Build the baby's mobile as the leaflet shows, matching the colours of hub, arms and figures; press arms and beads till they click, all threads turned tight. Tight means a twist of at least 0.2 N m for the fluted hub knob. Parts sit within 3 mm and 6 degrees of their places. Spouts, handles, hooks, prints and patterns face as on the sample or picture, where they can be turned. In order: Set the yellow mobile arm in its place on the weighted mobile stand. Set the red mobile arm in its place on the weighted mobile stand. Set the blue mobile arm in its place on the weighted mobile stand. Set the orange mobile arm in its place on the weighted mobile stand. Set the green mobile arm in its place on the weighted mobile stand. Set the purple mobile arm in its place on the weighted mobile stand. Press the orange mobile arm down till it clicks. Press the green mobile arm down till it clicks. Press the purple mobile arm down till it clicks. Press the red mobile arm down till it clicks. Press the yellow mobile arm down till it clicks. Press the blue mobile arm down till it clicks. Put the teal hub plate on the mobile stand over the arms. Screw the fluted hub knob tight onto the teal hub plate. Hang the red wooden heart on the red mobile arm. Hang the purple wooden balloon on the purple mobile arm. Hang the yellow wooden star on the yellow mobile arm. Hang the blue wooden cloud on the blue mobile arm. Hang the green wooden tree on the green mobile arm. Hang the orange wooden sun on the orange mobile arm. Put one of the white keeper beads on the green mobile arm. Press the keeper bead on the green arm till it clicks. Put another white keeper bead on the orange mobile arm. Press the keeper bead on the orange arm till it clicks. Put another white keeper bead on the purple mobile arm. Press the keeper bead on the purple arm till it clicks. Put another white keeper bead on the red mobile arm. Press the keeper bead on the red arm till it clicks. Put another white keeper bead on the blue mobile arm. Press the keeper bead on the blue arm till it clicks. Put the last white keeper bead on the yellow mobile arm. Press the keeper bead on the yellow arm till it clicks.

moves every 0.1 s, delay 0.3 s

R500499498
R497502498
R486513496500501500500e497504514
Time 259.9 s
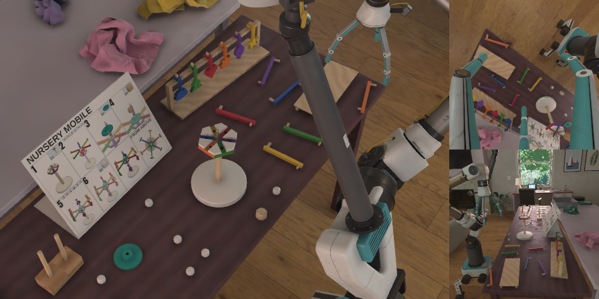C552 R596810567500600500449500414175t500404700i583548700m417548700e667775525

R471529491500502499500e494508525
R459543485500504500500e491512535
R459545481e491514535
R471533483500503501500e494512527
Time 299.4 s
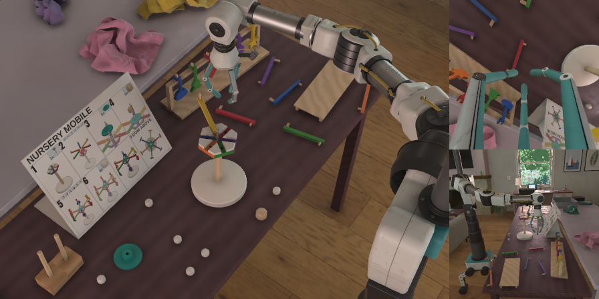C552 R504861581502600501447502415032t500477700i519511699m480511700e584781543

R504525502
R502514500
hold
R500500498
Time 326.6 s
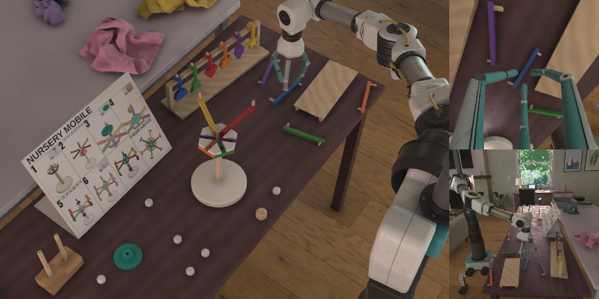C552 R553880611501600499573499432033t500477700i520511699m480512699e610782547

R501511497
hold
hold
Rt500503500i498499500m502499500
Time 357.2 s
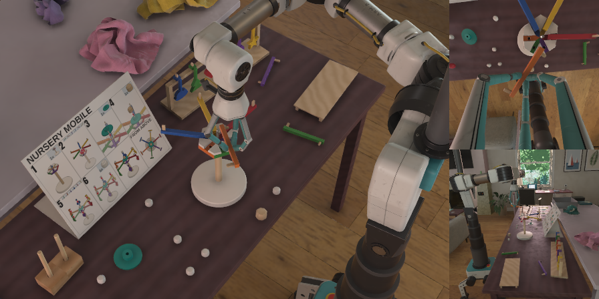C552 R505818498500600500596499529004t500489697i503507696m496507697e560744567

hold
hold
hold
R498499499499500504500 B500500500
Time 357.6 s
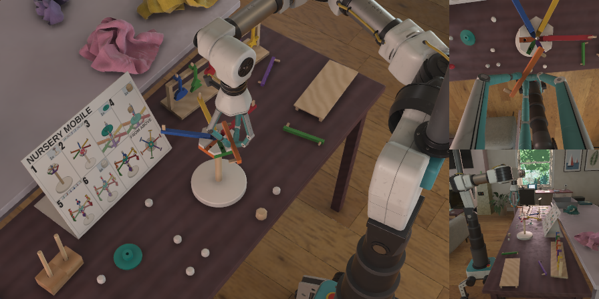C552 R507818501500600500596500529004t500489697i503507696m496507697e563744570

R496499502497500509500
R494499506494500517500
R491500509492500523500
R488501510489500530500
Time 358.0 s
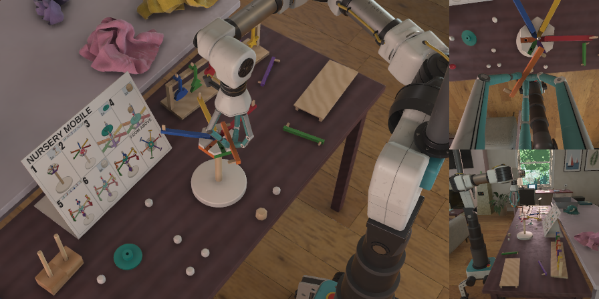C552 R506818501498600499596502529004t500489697i503507696m496507697e563744570

R487502511488500534500
R490504509487500537500
R495506507486500538500
R501509503486500539500
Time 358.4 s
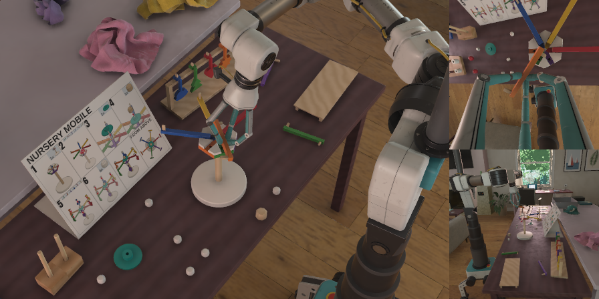C552 R501818504470595489591531527004t500489697i503507696m496507697e576748578

R507511499486500538500
R512511495488500535500
R515512493489499531500
R515511492491499527500
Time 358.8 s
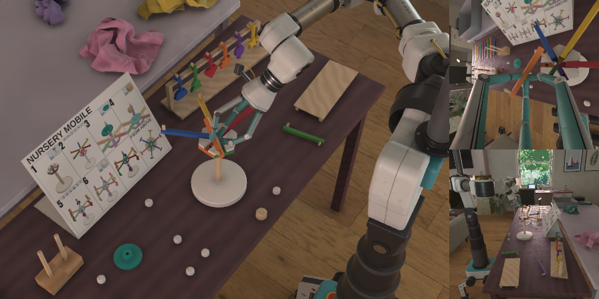C552 R496820506433570477568571519004t500489697i503507696m496507697e601760587

R512509492493499520500
R509506494496500514500e534530491
R506504494497500510500e530533488
R505504495498500508500e533539484
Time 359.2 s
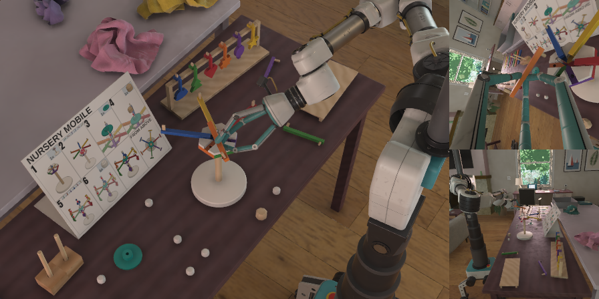C552 R499821504414542470541591509004t500489697i503507696m496507697e623775588

R505504497498500508500e535541480
R505504498497500508500e535539478
R505504499497501508500e534535477
R505504497497501508500e530531478
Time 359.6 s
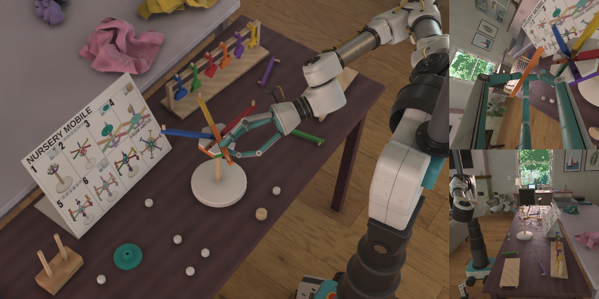C552 R501822501409527467527596505004t500489697i503507696m496507697e633787584

R505504497497501508500e528528478
R506510496497500510500e531533471
R508520495495500514500
R509526496495501514500
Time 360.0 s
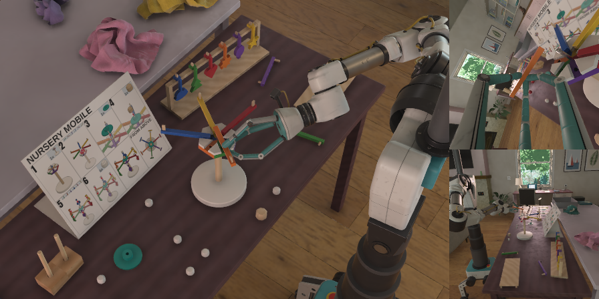C552 R503823501408519467519598502004t500489697i503507696m496507697e643800576

R508525497497501510500
R504517498
R501510499500500502500
hold
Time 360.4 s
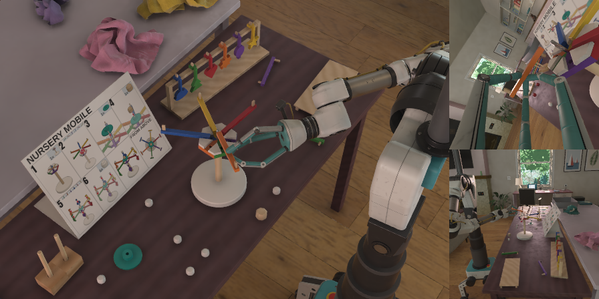C552 R505829500406503467504600497004t500489697i503507696m496507697e652812565

hold
hold
hold
R500505496500501500500
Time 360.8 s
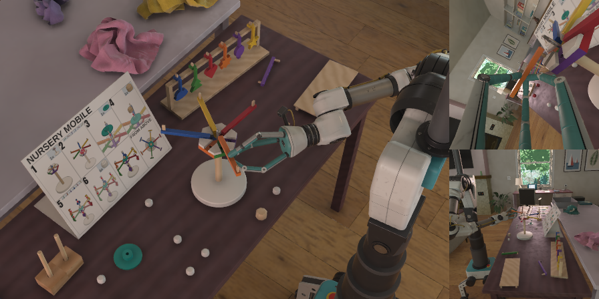C552 R506832500406500467501600496004t500489697i503507696m496507697e655816560

R500510495
R500512495500501499500
R500510497
R500508498
R501507499e500499501
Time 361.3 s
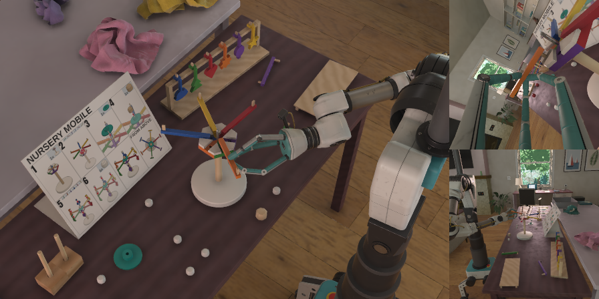C552 R506835499405500467501600496004t500489697i503507696m496507697e655818559

R501507499501500501500e499499502
R500508499502500501500e499499502
R500506499e500499501
R500503499e500498501
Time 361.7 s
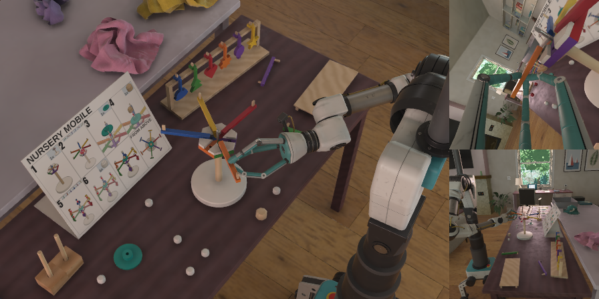C552 R506838499405500468502600496004t500489697i504506697m497507697e655819558

Re501498501
hold
hold
hold
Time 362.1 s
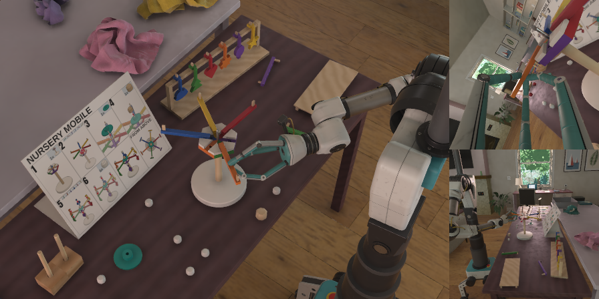C552 R506840499405500468501600498004t500489697i504507697m497507697e654819558

Rt500517493i480486490m519486490
Rt500499500i500500501m500500501
Ri501500500m499500500
Rt500499500i501501500m499501500
Rt500499500i501500499m499501499
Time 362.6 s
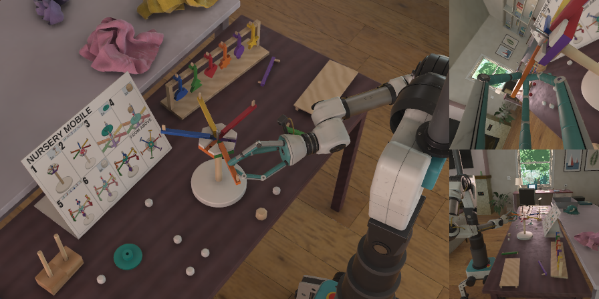C552 R506840499405500468501600498004t500489697i504507697m497507697e654819558

Rt500498499i502501499m498501499
Rt500490501i510504501m489504501
Rt500489501i513504502m487504502
Rt500493502i511503502m489502502
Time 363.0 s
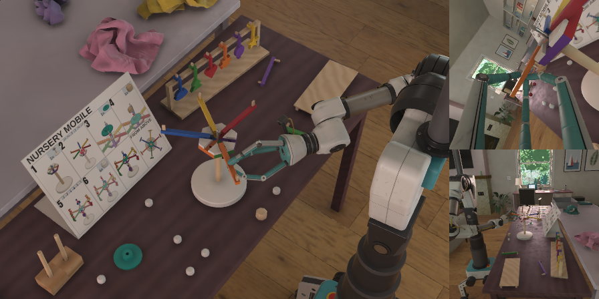C552 R506840499405500468501600498010t500486698i506508697m495509697e654819558

Rt500499501i506501501m494500501
hold
Rm498500500
hold
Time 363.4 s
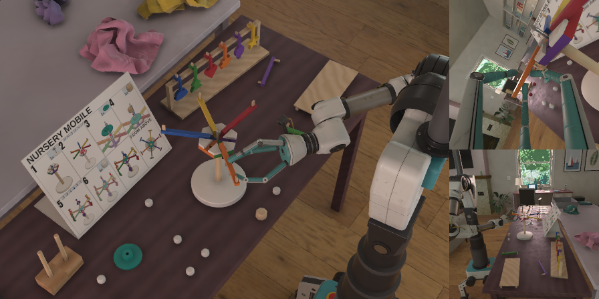C552 R506840499405500468501600498033t500475699i518512699m482512699e654819558

hold
R501502499
R503504499e502496502
R510504501e507491505
R516501504e512485508
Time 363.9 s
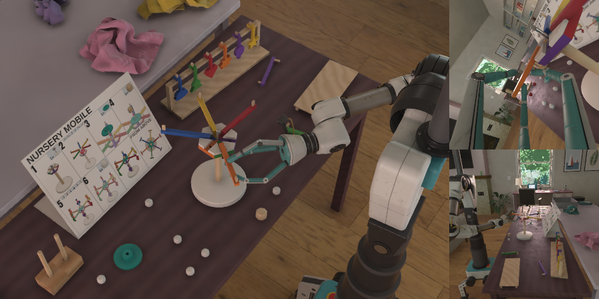C552 R506840499405500468501600498035t500476699i520512699m479512699e654819558

R521500507e515479510
R523497508501500500500e516475512
R521491513503501496500e516467517
R516481520505501490500t500498500i503501500m498501500
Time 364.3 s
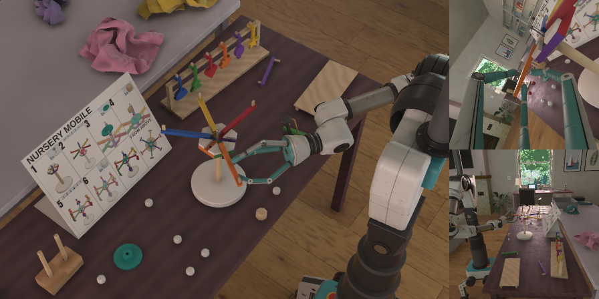C552 R509841500405500468501600498035t500476699i520512699m479512699e656817559

R504465528508502482500
R493452533511502475500t500498500
R487446533513502472500
R486447531513501472500
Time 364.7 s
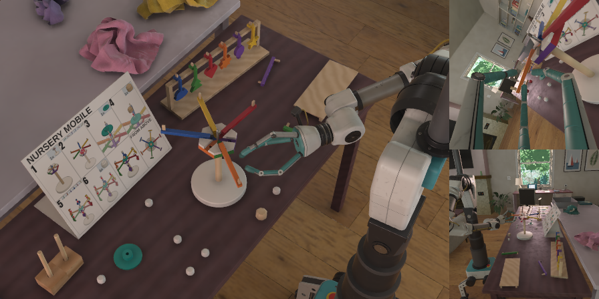C552 R516838506405508469508600501037t500475699i522513699m478513699e661808564

R487452527512501474500
R487457523511502475500
R488462519511502476500
R488466515511502476500
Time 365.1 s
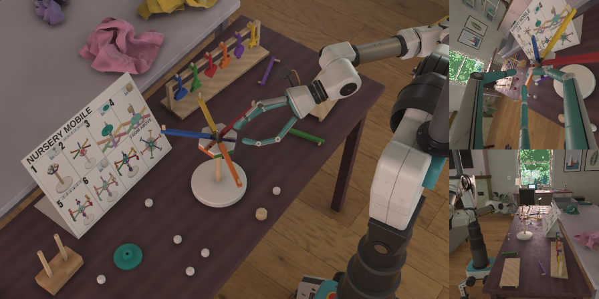C552 R512823518413541474539591514040t500474699i523513699m477513699e658796572

R488471505512501475500
R489477496513502473500
R489484483514502471500
R489495466515502468500e375472485
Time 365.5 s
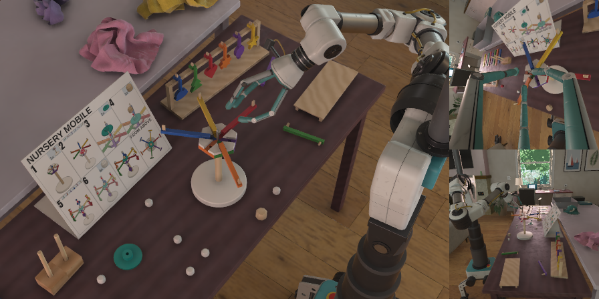C552 R509813526427566482562575523040t500474699i523513699m477513699e636797579

R490506449517502465500e374458475
R491516438518502464500e381447464
R493523438517502468500e401447458
R495532451514502475500e431459463
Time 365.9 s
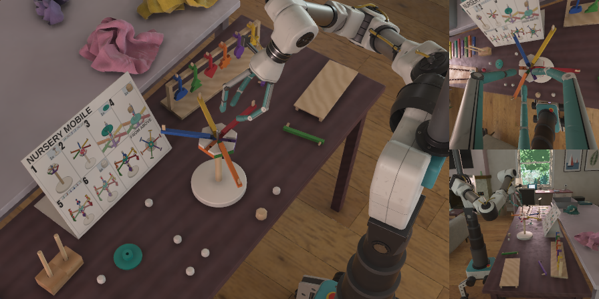C552 R506811520454589494584545531040t500474699i523513699m477513699e597793579

R497537468510501482500e459472474
R499533485e484480491
R500525495e497486500
R501513500
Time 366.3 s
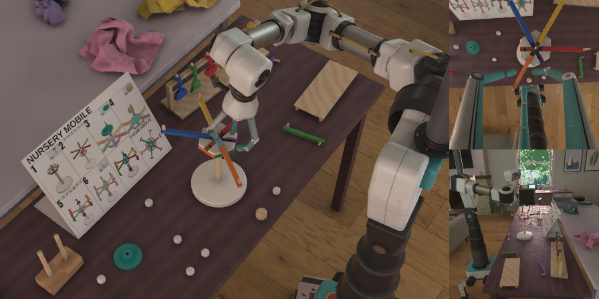C552 R505820502489599512594506533040t500474699i523513699m477513699e560777566

R501505500
hold
hold
hold
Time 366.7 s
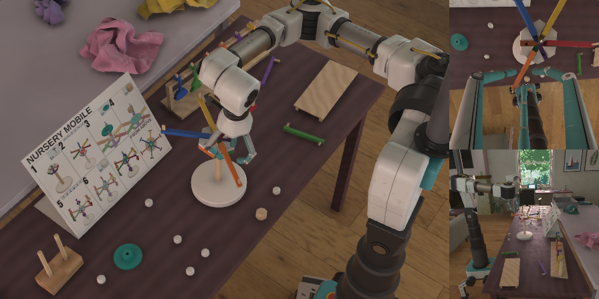C552 R506828501495599515594500533040t500474699i523513699m477513699e556771564

hold
R500499498
R500499497
hold
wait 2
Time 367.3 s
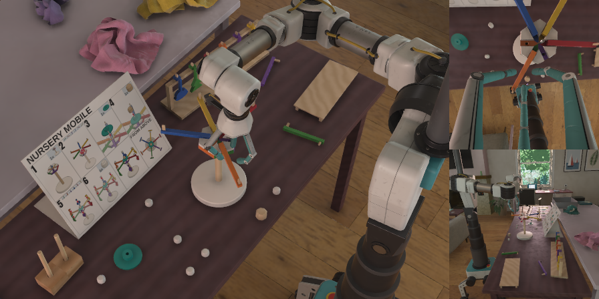C552 R506829501495599514594500534040t500474699i523513699m477513699e556771564

R500506500501499499500e502495503
R500513501501498499500e503489505
R500520502501497498500e503487505
R500523503e504490505
R500522503e505496505
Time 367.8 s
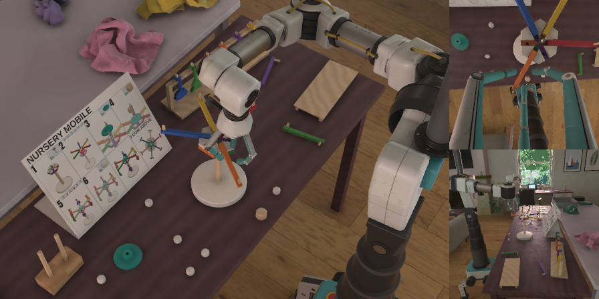C552 R506829500495599515594500534040t500474699i523513699m477513699e556771564

R500519502e505500505
Re503503502
R500505499
hold
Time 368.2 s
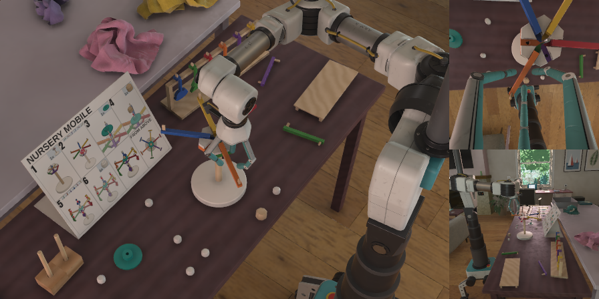C552 R506836502496599515593498536040t500474699i523513699m477513699e556767565

Rt500503500i498499500m502499500
R500499499t500508500i493496500m506496500
Rt500512500i490495500m510494500
Rt500512500i490495500m510494500
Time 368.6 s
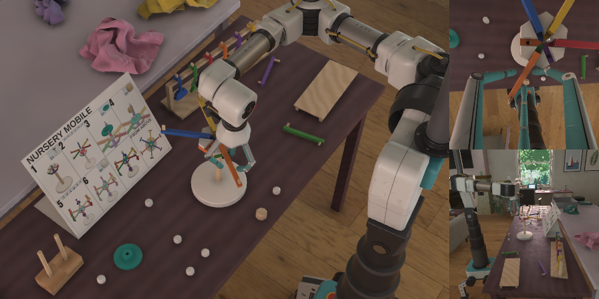C552 R505839502496599515593498536040t500474699i523513699m477513699e557768565

Rt500505500i492495500m508496500
Rt500499500i496497500m499500500
Rt500503499i499499499m501499499
Rt500518494i484490493m516489493
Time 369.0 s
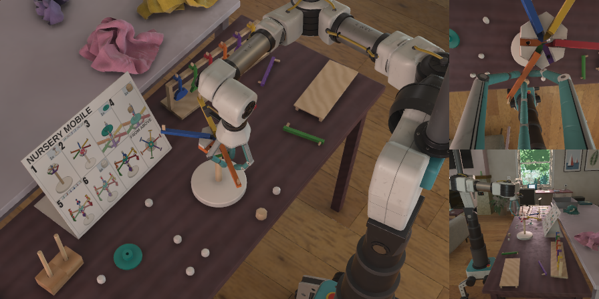C552 R505840502496599515593498536021t500484699i515509699m485509699e557768565

Rt500531487i467480482m534480482
Rt500539481i458473473m543473473
Ri466474477m534473477
Ri468473478m532473478
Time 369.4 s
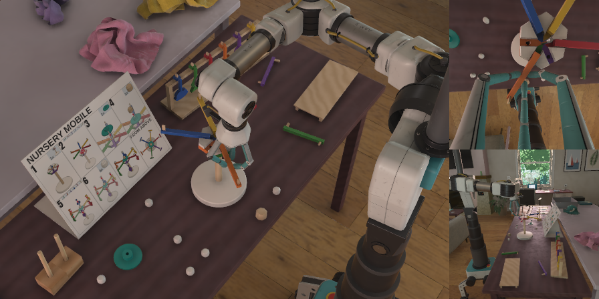C552 R505840502496599515593498536013t500486700i510508699m490508699e557768565

Rt500536482m532472478
Rt500537482i468472478
hold
Ri468471478m531471478
hold
R500495498
R500489498i470471479m531470479
R499479499499503501500
R497471499498509502500
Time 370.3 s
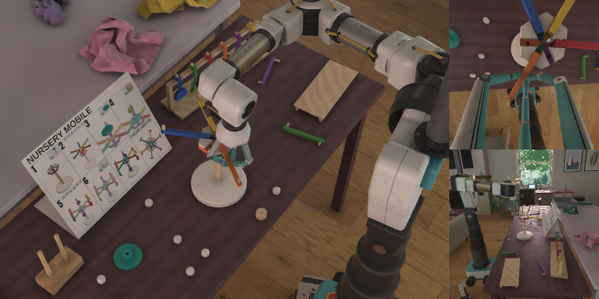C552 R505840502496599515593498536005t500487698i504507697m496507697e557768565

R493467500497518502500i471471479m529471479
R488469501495527503500
R483474502493534504500
R479482503493537504500t500539481i472471480m528470479
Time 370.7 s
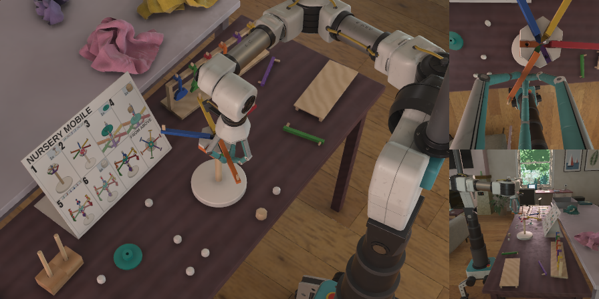C552 R505836502496599515594499535005t500487699i504506697m496506697e557765566

R475489504492538503500
R471494504492539503500
R468497504492539502500i473471480m527470480
R468499504493538502500
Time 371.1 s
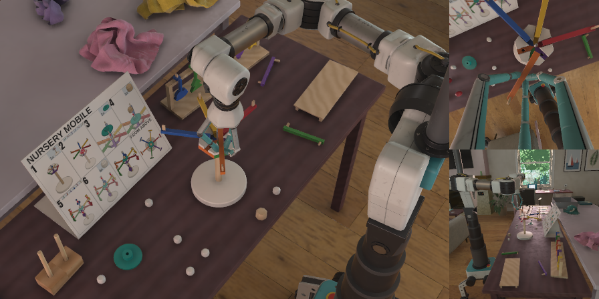C552 R500825503496600509600505498005t500487699i504506697m496506697e557763566

R473504504494533501500
R481513502496524501500i474471481m526470480
R489518501497514501500
R495519499i475471482m525469481
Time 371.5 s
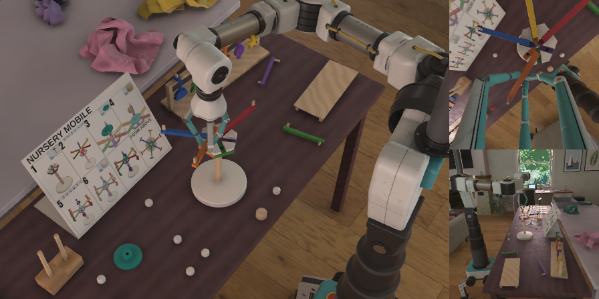C552 R489824504496600501588504454005t500486699i504505696m496505697e555765564

R499514499
R500508499t500539482i464477476m537476476
R501503499
hold
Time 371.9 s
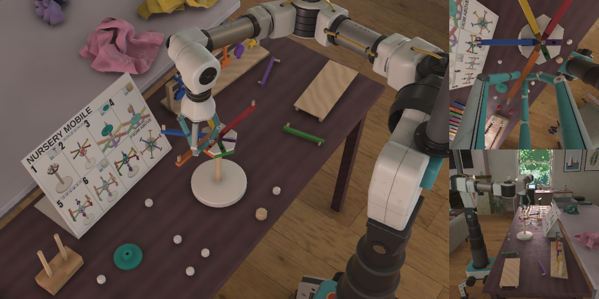C552 R484829505495600498576503435005t500486699i504505697m496505697e555769563

hold
Rt500538482i465475476
R500499498
hold
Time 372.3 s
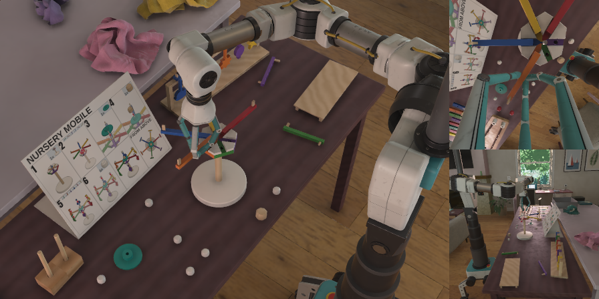C552 R484832505495600498576503435005t500487698i503506696m496506697e555770563

R500500498
R501504499501500501500
R502509499
R502512499501500501500
R501512498
R500511498501500500500
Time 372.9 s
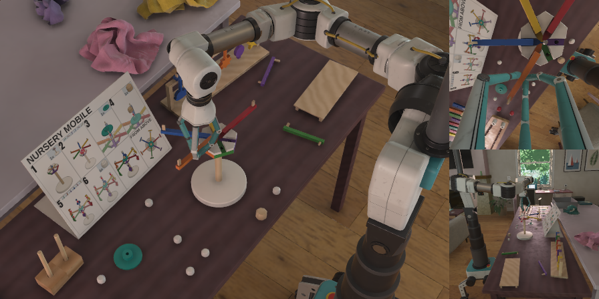C552 R484832505494600498576503435005t500487698i503506696m496506697e555770563

R500510499
R500507499502500499500
hold
R501500498501500500500
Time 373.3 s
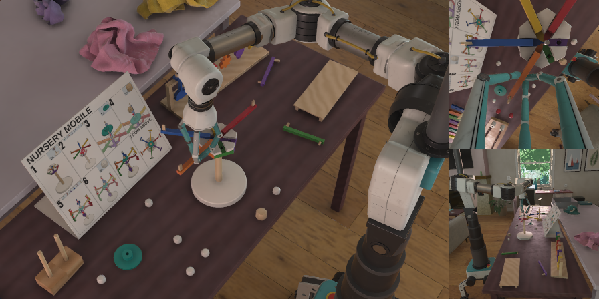C552 R484837505494600499576504435005t500487698i503506696m496506697e556772564

hold
hold
hold
Rt500520493i481487490m519487490
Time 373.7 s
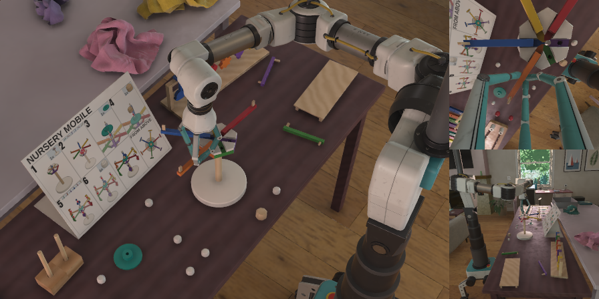C552 R484838505494600501576505435005t500487698i503506696m496506697e555773563

R500499499t500501500i500500501m500500501
Rt500499500i501500500m499500500
Rt500499500i501500500m499500500
Rt500499499i501500499m499500499
Rt500498499i502500499m498500499
Rt500491500i512505501m488505501
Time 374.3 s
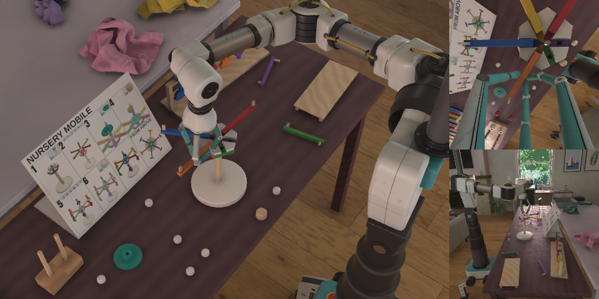C552 R484838505494600500576505435010t500484699i505508697m494508698e555773563

Rt500489501i516505502m485505502
Rt500494501i512504502m489504502
Rt500500501i505501501m495501501
Ri501500501
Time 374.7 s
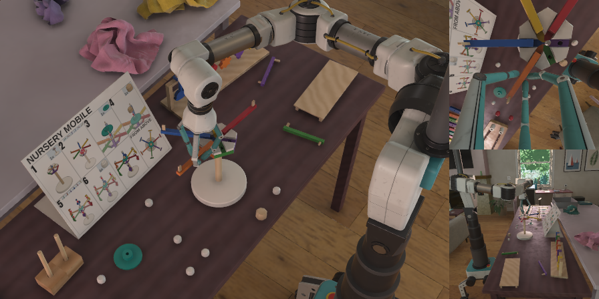C552 R484838505494600500576505435023t500478699i512510697m487510698e555773563

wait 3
R501493498
R501486498
R502479498
R503476499
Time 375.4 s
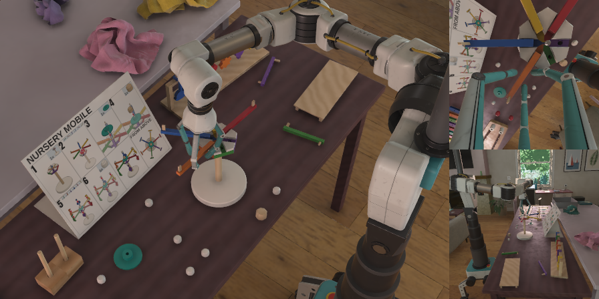C552 R484838505494600500576505435036t500476700i521513699m479513699e555773563

R510475500500503500500
R519477501500506499500t500502500i499499500m501499501
R536483503499512499500t500505499i495496499m505497499
R551491507499517499500t500501500i499499500m501499500
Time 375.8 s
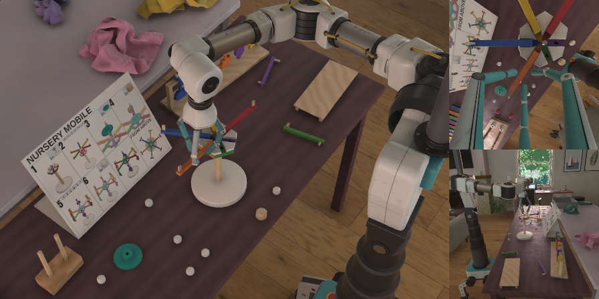C552 R485833505494600500576505435036t500476700i521513699m479513699e555770563

R562500511499521499500
R565505516499524498500
R561513524499525498500
R555520531499525498500
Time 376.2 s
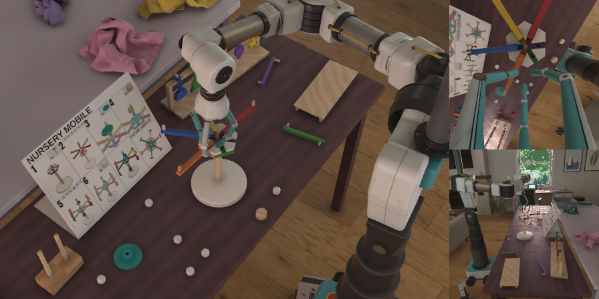C552 R494827507494600500568504427029t500479699i518510699m482511699e561768568

R548526538499524498500
R543530542500524498500e563508524
R540532544500523498500
R539533545500523498500
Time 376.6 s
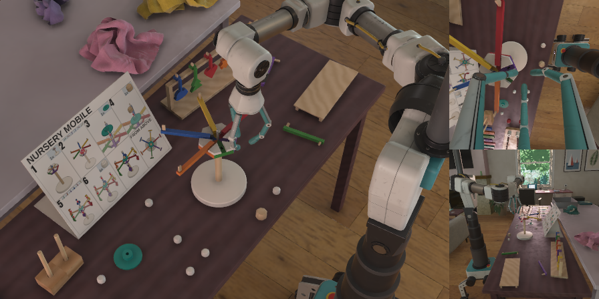C552 R513830513495600500548503412032t500477700i519511699m481511699e578772578

R538533545500523498500
R538533545500523499500
R538533545500523499500
R538533545500523499500
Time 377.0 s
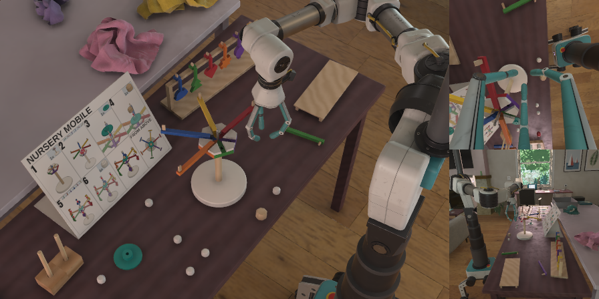C552 R528840527497600501522501402032t500477700i519511699m481511699e599775586

R538533545500523499500
R538533545501523499500
R538534545501522499500
R536535543501521499500
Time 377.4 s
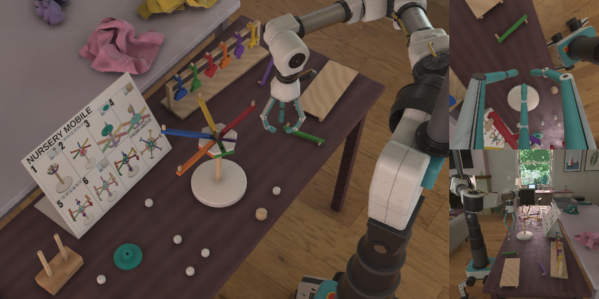C552 R543853545499600501491500400032t500477700i519511699m481511699e621775588

R529538534501517499500
R520540523501512499500
R511535511500507499500e505502499
R505526505e500504499
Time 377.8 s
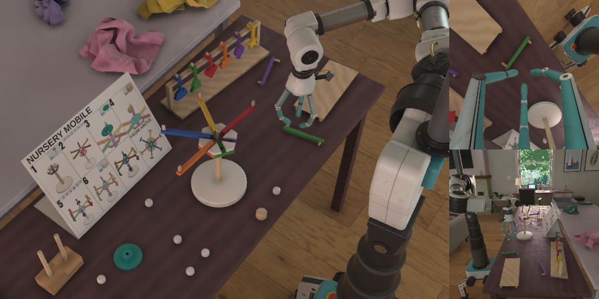C552 R556865560500600501465501406032t500477700i519511699m481511699e638773586

R501514501e500501500
hold
hold
hold
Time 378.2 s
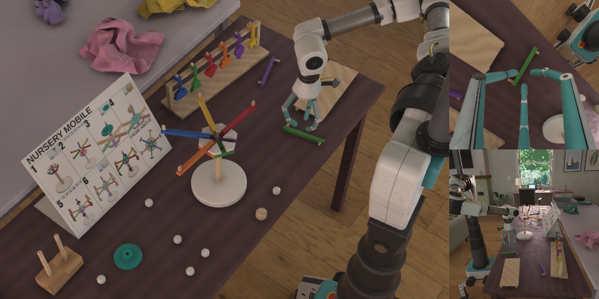C552 R561877566502600501455501411032t500477700i519511699m481511699e641774585

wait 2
R500505499500500501500
R500513499499499502500
R501521499
R500524499
